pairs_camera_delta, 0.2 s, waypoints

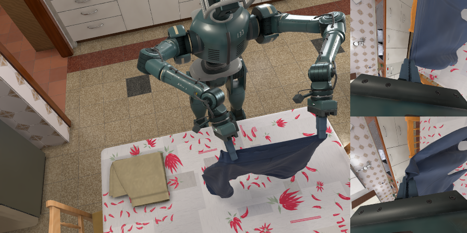R 196 133 911, 35 92 17, -15 -12 98, 3. L 497 61 918, 10 98 17, 6 -17 98, 3. Base. Camera 1404, -11 -51 -85

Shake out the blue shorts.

R: position x=+7 y=+58 z=-34 rotation rx=-0.7 ry=+0.1 rz=+0.3 grip=-2 | L: position x=+12 y=+62 z=-38 rotation rx=-2.9 ry=+0.2 rz=+0.2 grip=+2 | base forward=-1 left=+0 turn_left=+0.0
